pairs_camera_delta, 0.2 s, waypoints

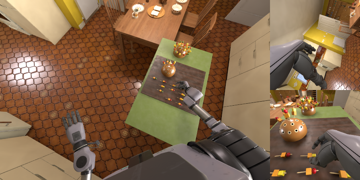R 392 -45 855, -52 2 85, 63 -66 40, 14, tips 14 26 125, 22 68 125, 5 43 74, -11 40 66, -27 38 59. L -355 186 549, -63 -27 73, -1 94 34, 96, tips 15 12 123, 26 -105 124, 5 -106 125, -16 -106 122, -40 -102 103. Base. Camera 840, 0 -31 -95

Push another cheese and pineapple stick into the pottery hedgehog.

R: position x=-8 y=+4 z=+20 rotation rx=-0.4 ry=+0.8 rz=-0.1 grip=-10 thumb thumb_x=+1 thumb_y=+8 thumb_z=+0 index index_x=+0 index_y=-6 index_z=+0 middle middle_x=+0 middle_y=+0 middle_z=-1 ring ring_x=+0 ring_y=+0 ring_z=+0 little little_x=+0 little_y=+0 little_z=+0 | L: position x=-1 y=+0 z=+0 middle middle_x=+0 middle_y=+0 middle_z=+0 | base forward=+0 left=+0 turn_left=+0.0
